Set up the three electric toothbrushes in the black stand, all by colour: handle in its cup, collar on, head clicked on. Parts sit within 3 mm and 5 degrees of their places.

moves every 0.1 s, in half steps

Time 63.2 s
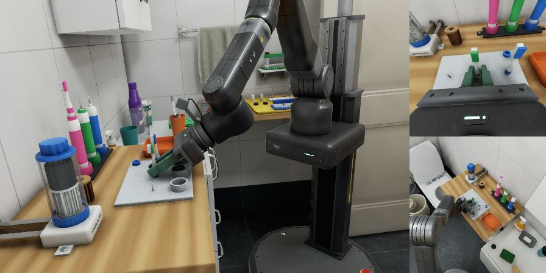C518 R463574411414551495494500600013e546466457

hold
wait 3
R501494502
R501474502
R498450504
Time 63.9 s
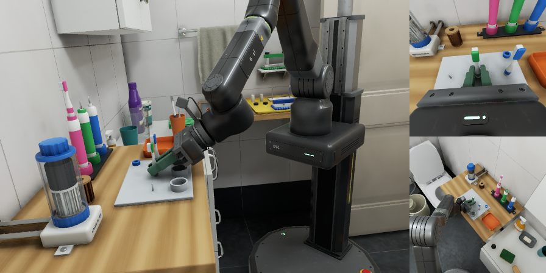C518 R463573411414551495494500600013e547465458

R484434512
R465428523
R450428534
R440430541
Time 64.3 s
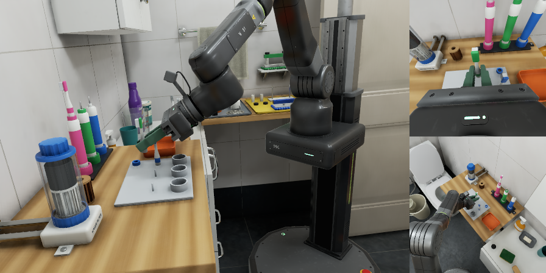C518 R456558415414551495494500600013e548458467

R436432544
R432432546500502500500
R432434546
R432436546
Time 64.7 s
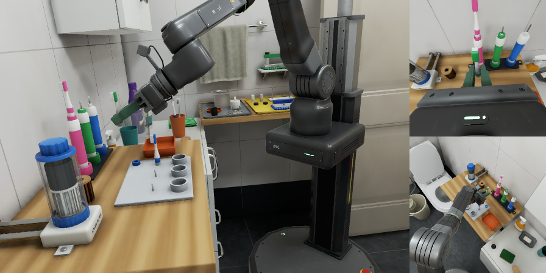C518 R441543424414552496495500600013e546454478

R432438546
R431442548
R429448549
R429456549500502500500
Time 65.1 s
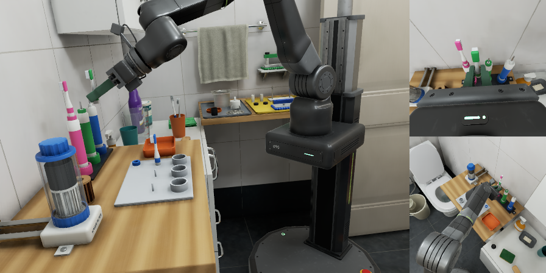C518 R426531434414552496495500600013e542454486

R439476539
R454496526
R475506513
R492508506
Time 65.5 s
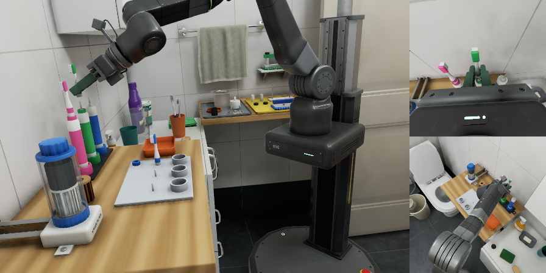C518 R415529441415552496496500600013e536456488

hold
hold
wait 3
R504498499
hold
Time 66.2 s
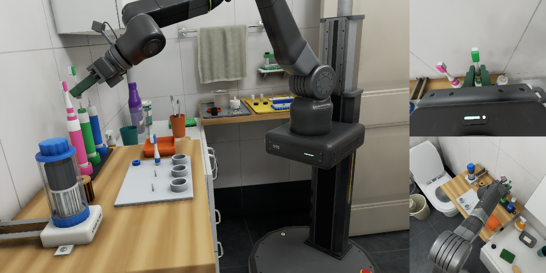C518 R415530441414552496496500600013e536456488

hold
hold
R502502499502500499500
R502508499
R503516500
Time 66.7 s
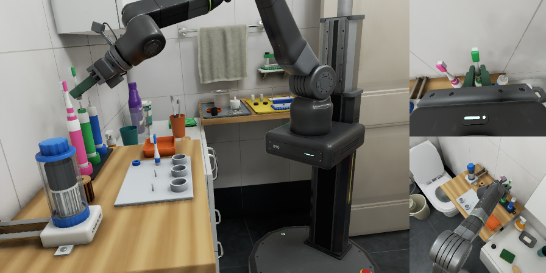C518 R415531440415552497496499600013e536457488

R503520500
R503522500499500498500
R503522500
R504526502
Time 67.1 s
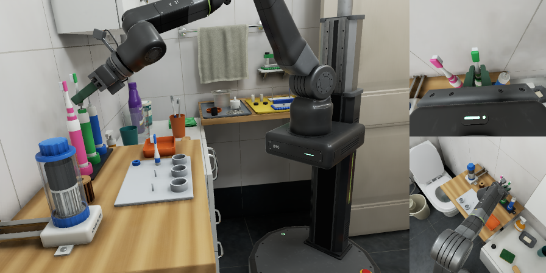C518 R415535440415552496495500600013e534458487

R503524500
R503526500
R500522500
R503522500
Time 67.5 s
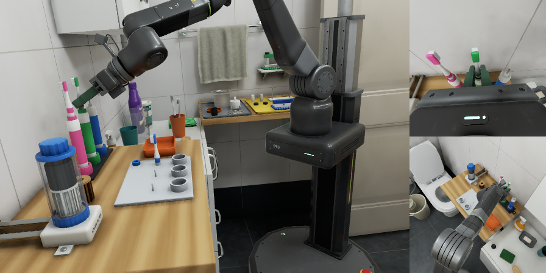C518 R415537440414551496495500600013e533458486

hold
hold
hold
R500510500
R500502500502500496521
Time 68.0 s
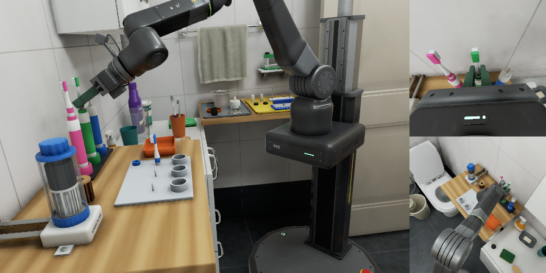C518 R415537440414551496495500600013e534458486

R501500502
hold
hold
hold
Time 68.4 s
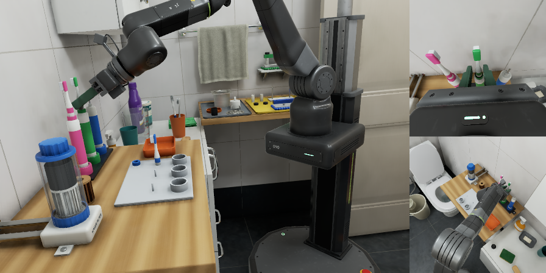C518 R415537440415552497495499600034e534459486

R501496502
R504494502
R516490501500506500500
R530488501500512500500
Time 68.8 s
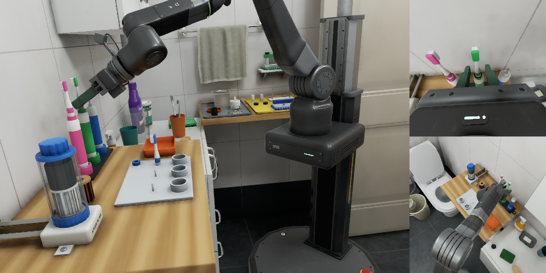C518 R416536441415553498497499600034e535458486

R545494494499522498500
R553506491499530498495
R548520488499534498500
R538532487499536498500
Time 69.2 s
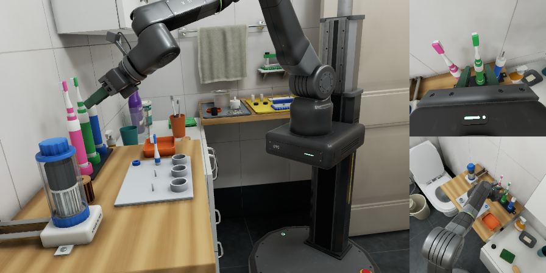C518 R426538439417554514517500599029e539457480

R529540486499538498500
R525540487500538500500
R525538490500538500500
R525536490499536498500
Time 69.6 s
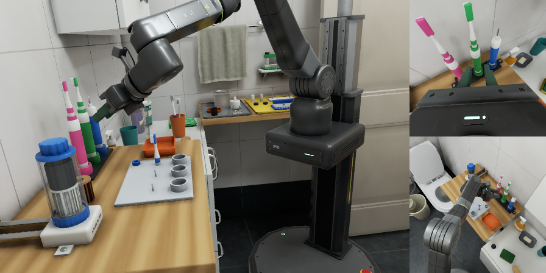C518 R431546436424554536543500590029e535465470

R526538488499536498500
R526538488499536498500
R528538487499536498500
R529536489499538498500
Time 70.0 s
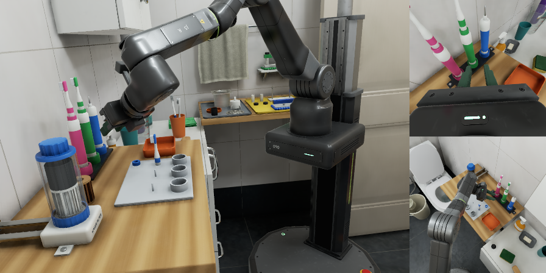C518 R437555433437556555566501575029e530474461

R533536488499538498500
R537538486499536498500
R540540484499536498500
R543540484499534498500
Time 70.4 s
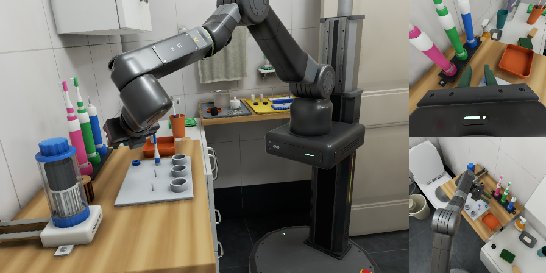C518 R444563430455557569584500554029e525486453

R540536484500528500500
R537528486500522500500
R526518491499514498500
R515508497
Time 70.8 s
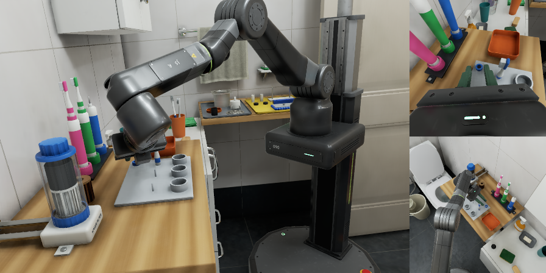C518 R451570427468557575592500539029e524493448

R506504501500502500500
R503500500
hold
hold
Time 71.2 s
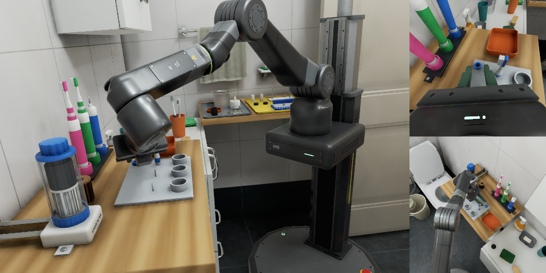C518 R452570426469557576592500538029e524494447

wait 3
R500498503
hold
R500500503
hold
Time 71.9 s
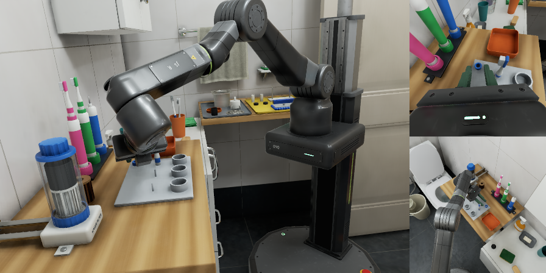C518 R452570426469557576592500539029e523494447

hold
R498504511
R495512521
R493516527
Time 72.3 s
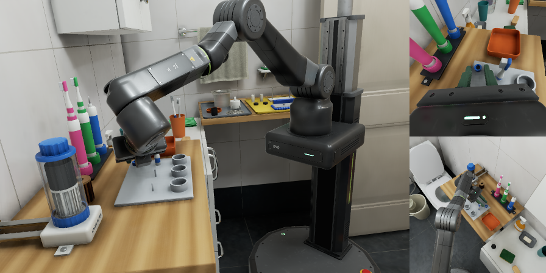C518 R451572429469557576592500539029e523494448

R490518527
R492512520
R498508511498500501471
hold
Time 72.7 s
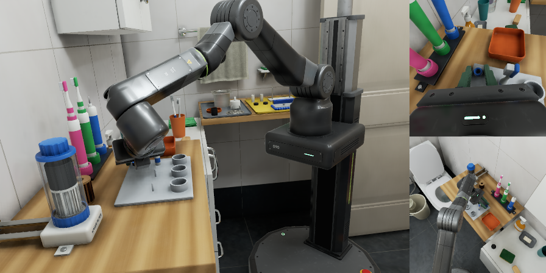C518 R449575433468557576592500538029e521493450

hold
R501498502
hold
hold
R501498502
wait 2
R501490502
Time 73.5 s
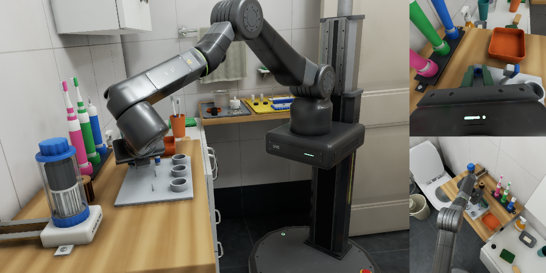C518 R449575433468558575592500538020e521493450

R500478503500498500500
R489454513500490500500
R475432523500480500500
R463420531500472500500
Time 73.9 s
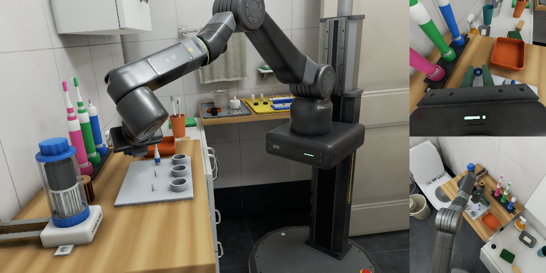C518 R446566435463558573589500545020e524486454

R459422535500466500500
R459428535500462500500
R459434532500462500500
R461438531500462500500
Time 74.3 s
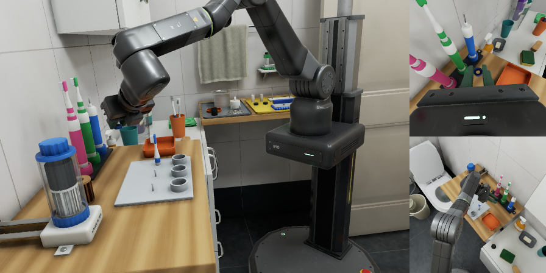C518 R437551442445558560574500567020e529472465

R459440532500462500500
R457440533498462501500
R456440534498462501500
R452440540500462500500
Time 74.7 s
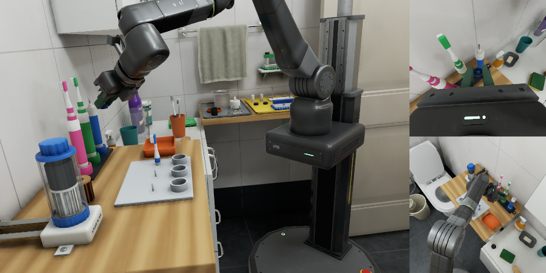C518 R427538449430558542552500585020e534461477

R448444545500464500500
R452460542500472503500
R460480536500480503500
R475498520500488500500
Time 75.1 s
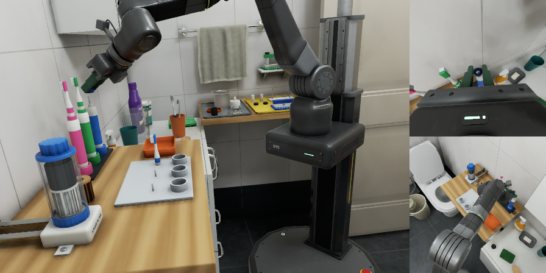C518 R417530458422557527533500595020e535457487

R490506510500494500500
R498506501
hold
R503498500
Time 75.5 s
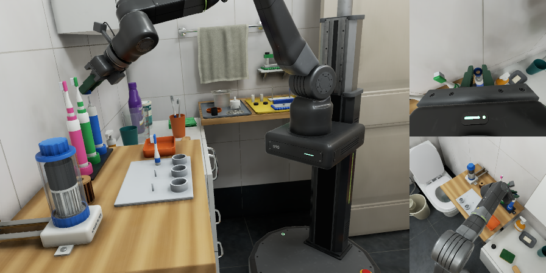C518 R415531459422557524530500595020e534457488

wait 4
R504498499
hold
hold
hold
R503504500
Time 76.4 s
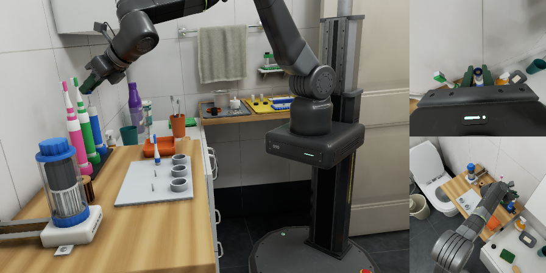C518 R415531459422557525530500595020e535457488

R504510499
R504520499
R504528499
R503532500
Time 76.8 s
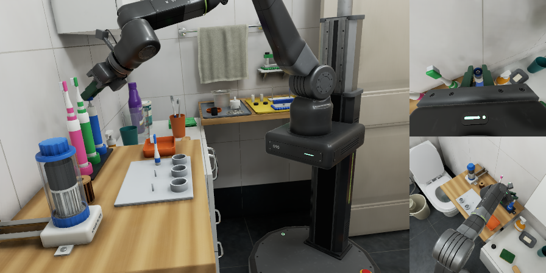C518 R415536459422557525530500595020e533458487

R503530500
R503522500
R503516500
R503512500500500497500
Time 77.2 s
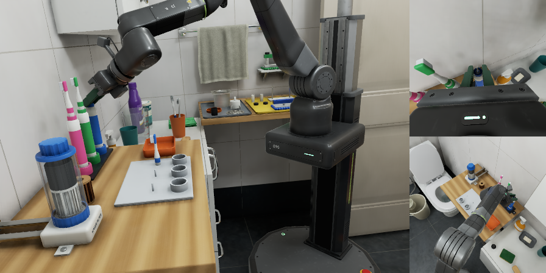C518 R415540459421557524530500595020e532460486

hold
R503508500
hold
R503508500500500497518
R503504500
R503500500
R503498500
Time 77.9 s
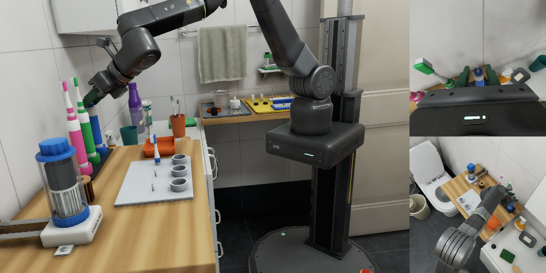C518 R415540458422558525530500595038e532460486

hold
hold
R506498501
R516494495500498500500
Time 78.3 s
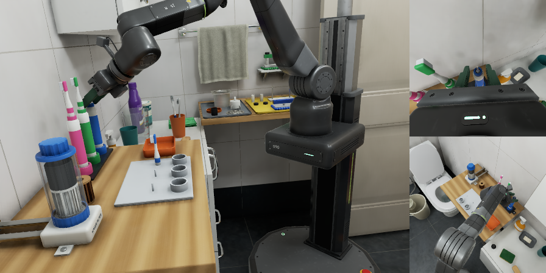C518 R416540458422558525530500595038e532460487

R533492488
R560492477500496503500
R580498464500492503500
R594504457500490503500
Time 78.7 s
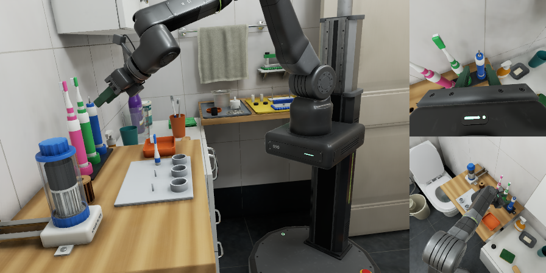C518 R429539453420557521525500597038e539455486

R597510457501490502496
R596514455501488502500
R595518454501488504500
R595524454501488504500
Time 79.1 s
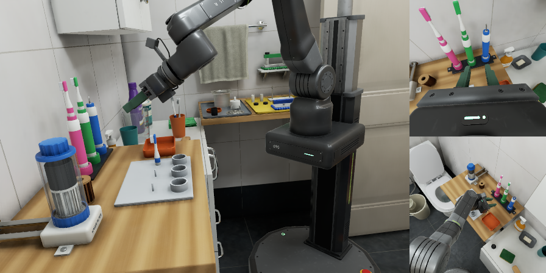C518 R450543443417554514517500599034e551450484

R592532453500488503500
R583542455500488503500
R574554456501488502500
R558570461501488502500
